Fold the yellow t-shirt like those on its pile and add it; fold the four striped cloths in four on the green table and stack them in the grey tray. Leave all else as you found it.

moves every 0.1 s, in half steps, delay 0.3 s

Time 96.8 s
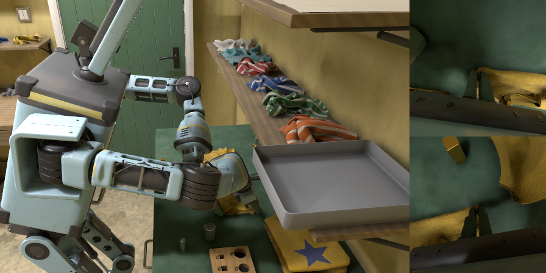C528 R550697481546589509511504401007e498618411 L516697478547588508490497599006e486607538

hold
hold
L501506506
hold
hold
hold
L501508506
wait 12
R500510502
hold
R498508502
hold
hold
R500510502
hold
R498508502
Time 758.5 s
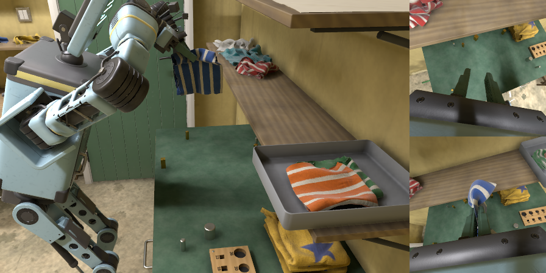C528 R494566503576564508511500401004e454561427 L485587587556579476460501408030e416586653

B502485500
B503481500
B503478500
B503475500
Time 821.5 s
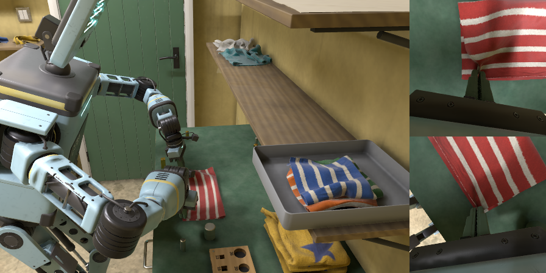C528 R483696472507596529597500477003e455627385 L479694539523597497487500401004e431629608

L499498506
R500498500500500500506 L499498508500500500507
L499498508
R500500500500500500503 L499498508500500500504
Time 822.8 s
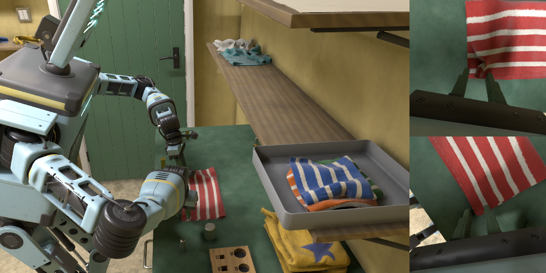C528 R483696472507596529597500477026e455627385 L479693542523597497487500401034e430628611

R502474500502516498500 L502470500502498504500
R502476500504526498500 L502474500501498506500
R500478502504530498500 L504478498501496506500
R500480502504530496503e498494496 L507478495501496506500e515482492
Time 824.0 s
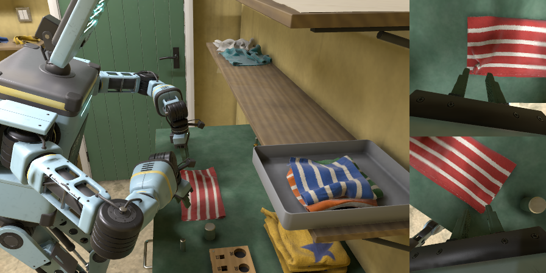C528 R483683473525593528576499435032e454625383 L482679540514599499493500400034e436621607

R496496504502526498500e507506513 L522498488500498504500
R497498506502522498500 L519498490502498502500
R498498504502516498500 L515498494502498502500
R498500502502510498500 L511500495500498502500
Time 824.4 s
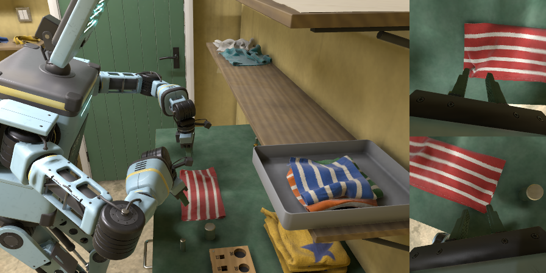C528 R483681474533592523559499419035e455628385 L487678537509600499496500400034e440620602

R498500502 L504500496
R498500500500502500500
R500500500
hold
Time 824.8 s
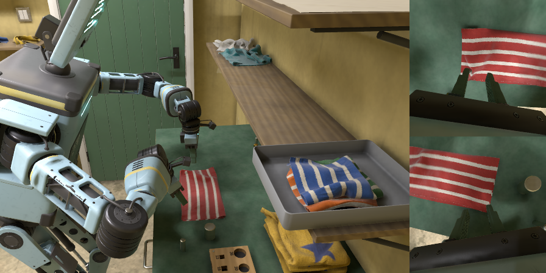C528 R482681475537591520548500412035e456629387 L491677536507600500497500400034e442620599

hold
R500500504 B500499500
R497500508 B500497500
R497500512 B501494500
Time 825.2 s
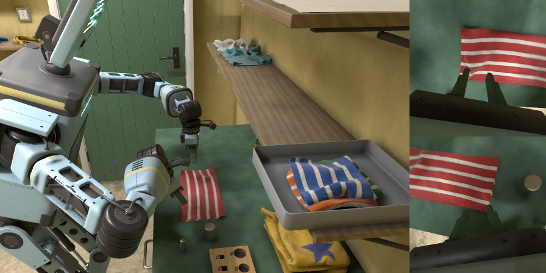C528 R482681475537591520547500412035e456629387 L491677536507600500497500400034e442620599

R496500516 B501491500
R498500520 L502500498 B501490500
R495500524 B501488499
R493500525 B501487499
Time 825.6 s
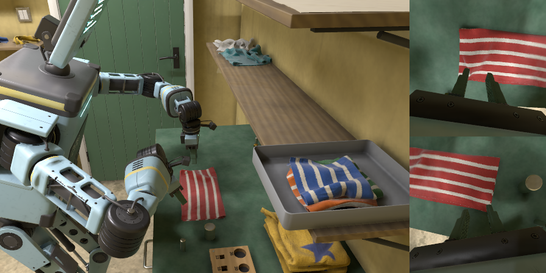C528 R482681475537591520547500412035e457630387 L491677534507600500497500400034e443620597

R493500527 B502486500
R495500530 B502485500
R494500532e515500530 B501485500
R495500530 B501485499
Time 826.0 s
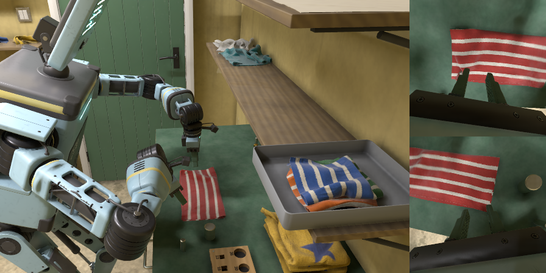C528 R482681475537591520547500412035e460631387 L492677528507600500497500400034e444620592

R493500527 B502486499
R495500526 B502487500
R495500524 B501488500
R496500520 B501490500
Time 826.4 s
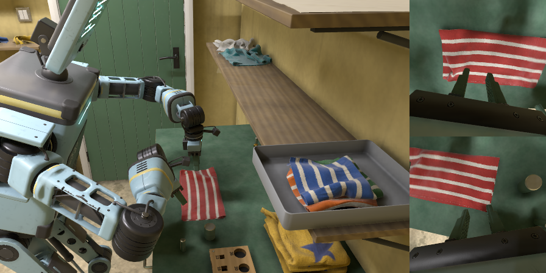C528 R482681475537591520547500412035e464632387 L494677522507600500497500400034e445620586

R496500516 B501492500
R499500512 B500495500
R499500508 B500497500
hold
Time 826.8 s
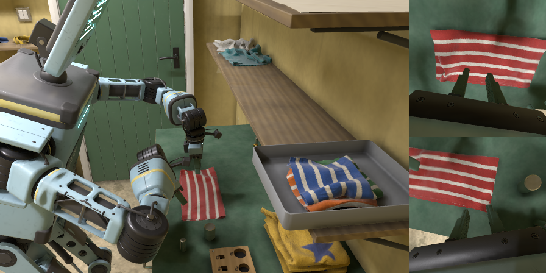C528 R482681475537591520547500412035e467633387 L495677517507600500497500400034e447620580

hold
hold
R500502500502504500500 L508500497
R498506498502508500503 L517500490500498502500
R498510496504512498500 L526500483500496502500
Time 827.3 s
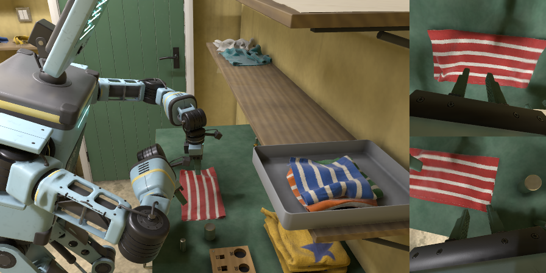C528 R482681475537591520547500412035e467634387 L495677516507600500497500400034e447620579

R498512496504518498500 L533502480500494502500
R501514494506524499500 L538504470500492504500
R500514496508526499500 L539506460500492504500
R501514494506522499500 L534510450500492502500
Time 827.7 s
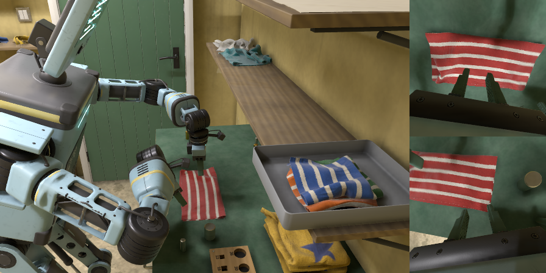C528 R482682475539590520542501409038e466635387 L499677514506600500499500400034e449620575

R503512494504518498500 L527514445500494502500
R504510496504516498500 L519518444500494502500
R504510498504514500500 L517520442500494502503
R502508496502514500500 L515520441500496502500
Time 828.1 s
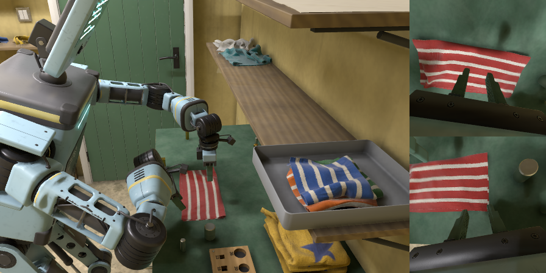C528 R482685474543589516526506403038e465640388 L507679505503600500504500400034e455621564

R504508496502512498500 L511520441500496502500
R504510498502508498500 L509522441
R504510498 L507522442
R506510499500502500500 L504520450
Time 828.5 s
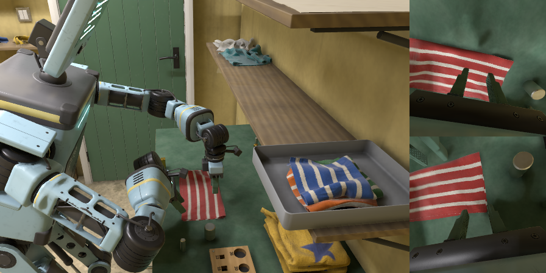C528 R483687473545588513514508401038e463642388 L511683493501600500508500400037e458623549

R506508499 L503518458
R504506500 L502514468500500500500
R502504500500502500500 L501508478
L501504490
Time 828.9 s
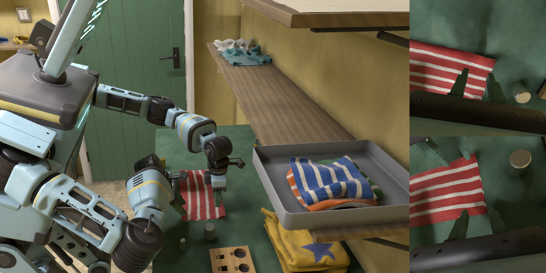C528 R484690472546588512510509401038e462644389 L512688480500600500510500400037e459624536

L500502498
R502500500
L500500500
hold
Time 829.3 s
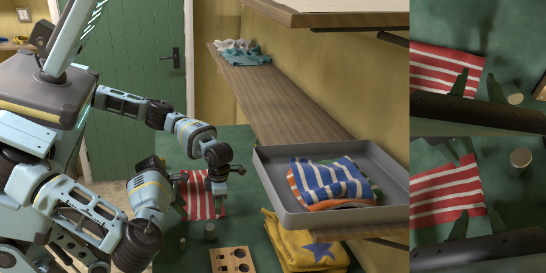C528 R484690472546588512509509401038e462644389 L512690475500600500510500400037e459625530

hold
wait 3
R500502500 L502502498
R500506500 L502506500502500500500
R500510498 L502510500
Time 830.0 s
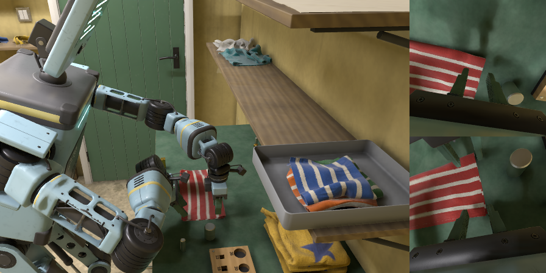C528 R485690472546588512509509401038e462644389 L512690475500600500510500400037e459625530

R502512498 L504514500504500500500
R504514498500498500500e500498496 L504516500504500500500
R504516498e500498496 L504518500504500500500
R504516498 L506518501504500500500
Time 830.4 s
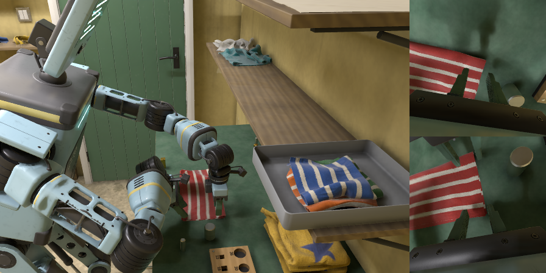C528 R485692472546588512509509401038e462645389 L513692475500600501510501400037e459625529

R502514500 L504516500504502500500
R500510500 L504512502
R500506500 L502508500502500498500
hold
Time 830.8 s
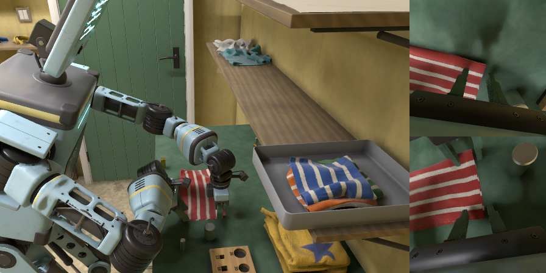C528 R486695472546588512510509401038e462645388 L514695475499600504509504401037e458626524

hold
hold
R500502500
R500504500 L500504500
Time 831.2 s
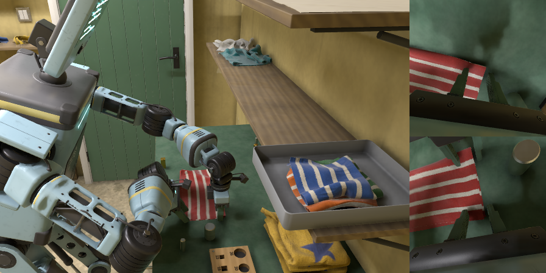C528 R486696472546588512510509401038e461645388 L514697475500600506509505401037e457627522

R502506500 L500506500
R502506500 L498506500
R502504500 L498506500
R502504500 L498506500
R502506500 L500506500
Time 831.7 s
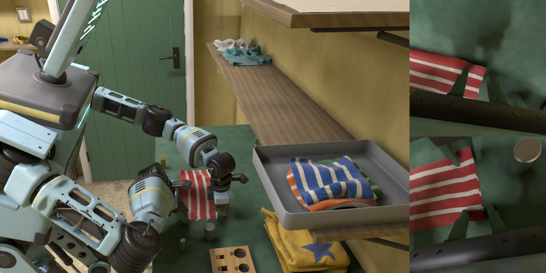C528 R486697472546588512510509401038e461646388 L514698475500600506509506401037e457627522

R500506500 L498506500
L498508500
hold
hold
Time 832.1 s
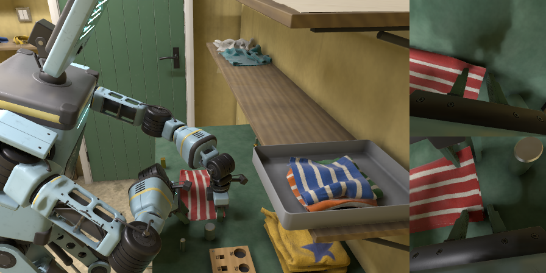C528 R486698472546588512510508401038e461646388 L514698475500600505509505401037e457628522

R502506502502500502496 L498506500500500502497
R502506504 L498506502
R499504508502500500495 L499506506502500500496
R499504510 L499506508
R499504512502498502495 L499504510502500500494
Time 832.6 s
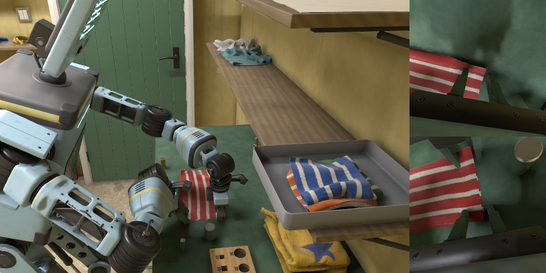C528 R486698471546588511509508401035e461646388 L514698475500600505509505401034e457628522

R499502512 L499506512
R501502510504500500494 L499506508500500502496
R501502508 L499504510
R501504506502500500496 L499506508502500500495
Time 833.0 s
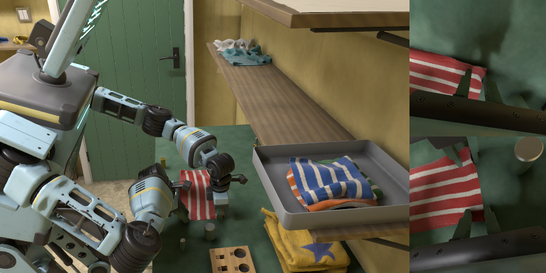C528 R486698472546588511509507401026e461646389 L514698476500600505509505401025e457628523

R501504508 L501506508
R501504506500500500496 L501506508500500500495
R501504508 L501506510
R501504506500500500497 L499506508500500500497
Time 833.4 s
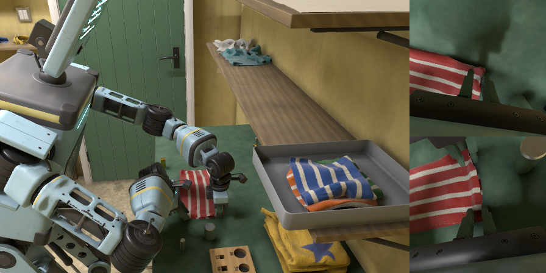C528 R486698474546588512509509401017e461647390 L513698477500600505509505401017e457628525

R499504506 L499508508
R500504504500500500495 L499506508502500502495
R502506502500498500495 L499506508502500502495
hold
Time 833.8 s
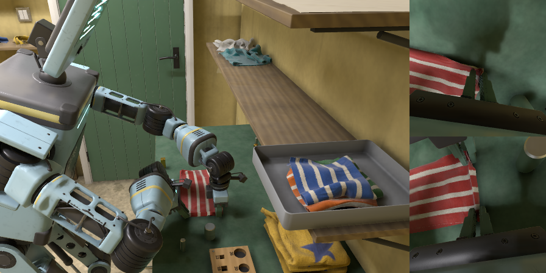C528 R486698475546588512509509401009e461647391 L514698478500600505509505401010e458628526

hold
R502504500 L502508504
hold
R502506500
